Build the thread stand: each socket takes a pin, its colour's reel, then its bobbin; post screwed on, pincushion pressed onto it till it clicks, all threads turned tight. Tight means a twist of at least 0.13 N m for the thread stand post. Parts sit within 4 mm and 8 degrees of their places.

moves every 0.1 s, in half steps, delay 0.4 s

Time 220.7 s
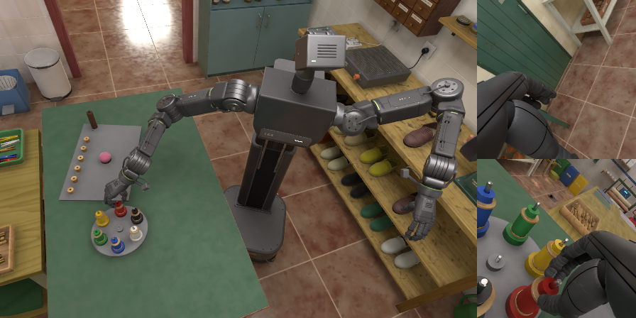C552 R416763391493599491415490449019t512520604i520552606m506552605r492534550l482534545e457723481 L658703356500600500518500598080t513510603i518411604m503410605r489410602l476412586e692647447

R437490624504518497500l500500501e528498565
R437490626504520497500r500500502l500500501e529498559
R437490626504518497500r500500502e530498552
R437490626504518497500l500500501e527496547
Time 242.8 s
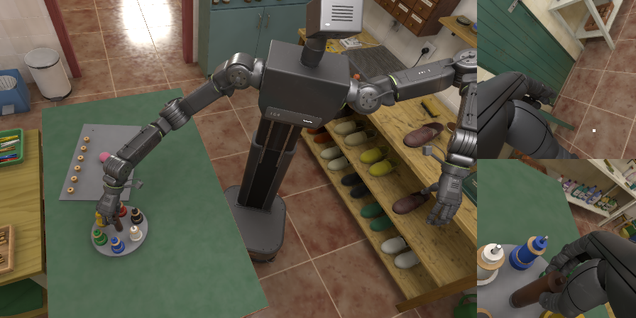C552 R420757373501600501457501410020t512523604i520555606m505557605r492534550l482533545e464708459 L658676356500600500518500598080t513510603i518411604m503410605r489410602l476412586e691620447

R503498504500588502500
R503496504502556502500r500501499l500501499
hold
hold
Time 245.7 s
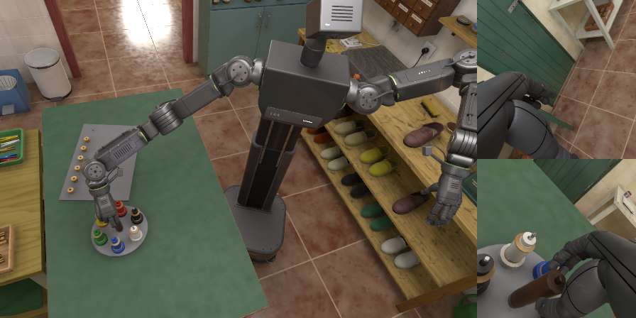C552 R419757373500600500546500411033t513516604i520562605m505562605r492534555l482533549e459697441 L658676356500600500518500598080t513510603i518411604m503410605r489410602l476412586e691620447

R500498502500506500500t499504500i500495500m500495500
R500498502500510500500t500504500m500495500
R503498504500510500500t500504500i500495500m500495500
R503498504500514500500t500504500i500495500m500495500
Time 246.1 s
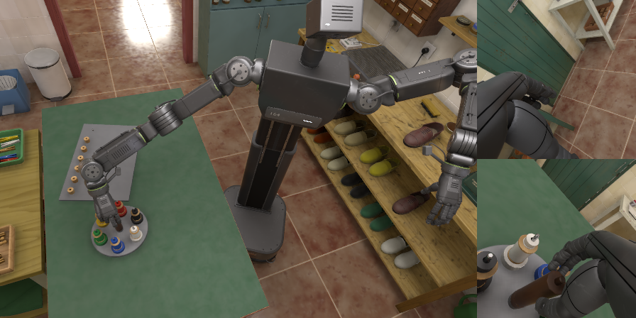C552 R419757373500600500549500413033t513516604i520562605m505562605r492534556l482533550e459696440 L658676356500600500518500598080t513510603i518411604m503410605r489410602l476412586e691620447

R501500504500520500500i500495500m500499500
R500500502500538500500i499499500m500498499
R501500504500558500500t501508498i499497499m500495498r500500498l501500499
R501498504500582502500t502514496i499494498m500492497l501500498
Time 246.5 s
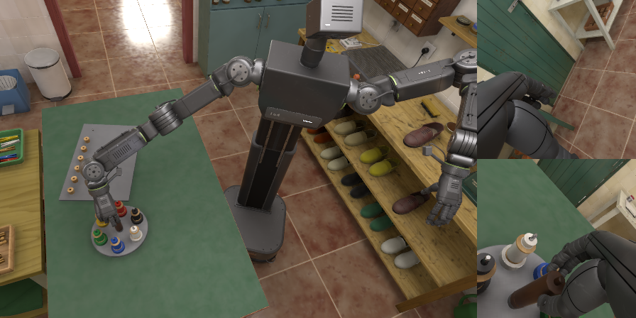C552 R419756373500600500545500411024t513520604i520557605m505557605r492534556l482533550e459697442 L658676356500600500518500598080t513510603i518411604m503410605r489410602l476412586e691620447

R501498504500602502500i499493498r500500497e517538576
R502498502498614500500l500500498
R502498502496620501500r500500498l500500498
R502498502496620501500r500500498
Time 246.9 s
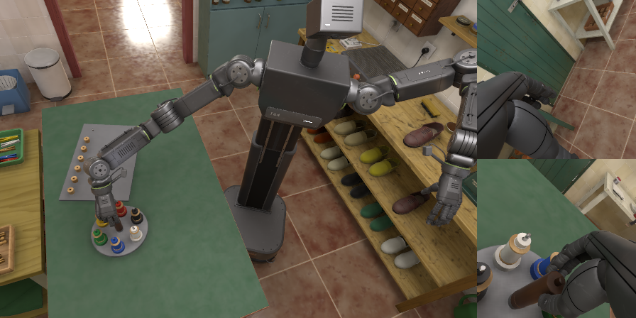C552 R419757373500600501527501404022t512522604i520556606m505557605r492534555l482533549e459701449 L658676356500600500518500598080t513510603i518411604m503410605r489410602l476412586e691620447

R502498502498622502500t502511497m500492497r500500498l500500498
R500498502500622502500
R502498502500620502500r500500498l500501498
R502498502500606502500
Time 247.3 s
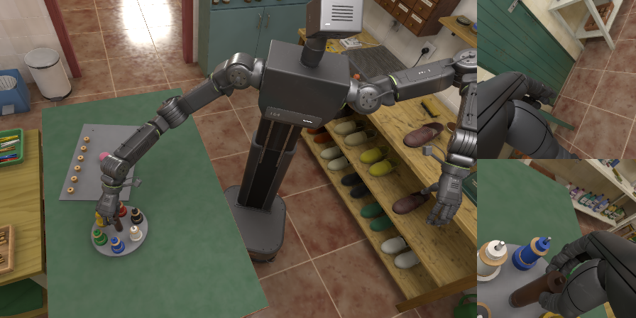C552 R420757373501600501465501406020t512523604i520556605m505557605r492534552l482533547e463707460 L658676356500600500518500598080t513510603i518411604m503410605r489410602l476412586e691619447

R502498502500588502500
R502498502502556502500r500501498l500501499
R503498504502528500500
hold
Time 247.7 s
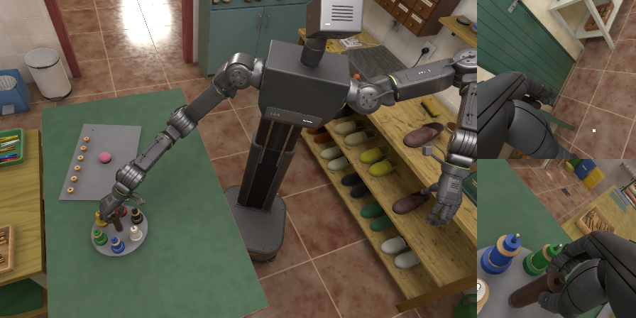C552 R419757373501600500412501452020t513523604i520556606m506556605r492534550l482534545e473715453 L658676356500600500518500598080t513510603i518411604m503410605r489410602l476412586e691619447

Rt500509498m499493498r499501499
Rt500511497m499493497
Rt500509498i499494498m500494498r500501500
R502498502502496500500t500503499i500498499m500498499r501500500
